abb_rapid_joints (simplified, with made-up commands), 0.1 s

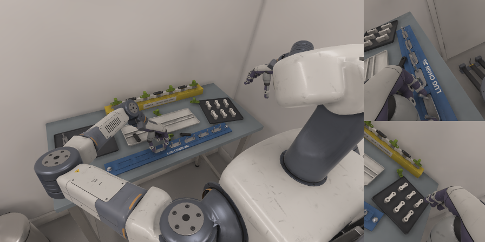R joints 44 77 -14 126 76 -92 38, 453 -360 255, 0 0 -100, 100 0 0, 96, tips 15 -12 123, 21 106 124, 4 106 125, -13 107 122, -28 104 102. L joints 77 35 -90 83 118 -66 -47, 504 74 34, -29 0 -96, 1 100 0, 25, tips 15 -18 124, 15 -74 126, 6 -44 68, -10 -41 61, -21 -40 55. Torso joints 681. Base. Camera -21 321 712, 62 -41 -67, -49 -87 8
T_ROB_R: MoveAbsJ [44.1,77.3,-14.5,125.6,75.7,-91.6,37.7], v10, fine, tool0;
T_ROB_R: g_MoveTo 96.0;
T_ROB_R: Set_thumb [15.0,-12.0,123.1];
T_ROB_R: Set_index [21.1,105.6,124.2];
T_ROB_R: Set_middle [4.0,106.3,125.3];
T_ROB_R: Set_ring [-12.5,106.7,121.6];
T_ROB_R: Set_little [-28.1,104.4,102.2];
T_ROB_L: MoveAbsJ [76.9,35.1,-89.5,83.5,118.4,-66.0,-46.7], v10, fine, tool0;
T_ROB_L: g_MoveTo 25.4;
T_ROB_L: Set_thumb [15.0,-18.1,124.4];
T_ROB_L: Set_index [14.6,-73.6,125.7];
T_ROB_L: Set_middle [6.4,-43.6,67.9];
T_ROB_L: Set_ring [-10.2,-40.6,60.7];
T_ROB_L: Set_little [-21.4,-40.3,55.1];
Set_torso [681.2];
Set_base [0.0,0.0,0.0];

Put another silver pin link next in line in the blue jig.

T_ROB_L: MoveAbsJ [77.1,35.3,-89.6,84.1,117.6,-65.4,-46.6], v30, fine, tool0;
T_ROB_L: g_MoveTo 10.5;
T_ROB_L: Set_thumb [15.2,-24.6,123.6];
T_ROB_L: Set_index [15.3,-67.1,124.9];
T_ROB_L: Set_middle [6.4,-43.6,67.8];
T_ROB_L: Set_ring [-10.4,-40.8,60.5];
T_ROB_L: Set_little [-21.0,-40.2,55.0];
Set_base [0.0,0.1,0.0];
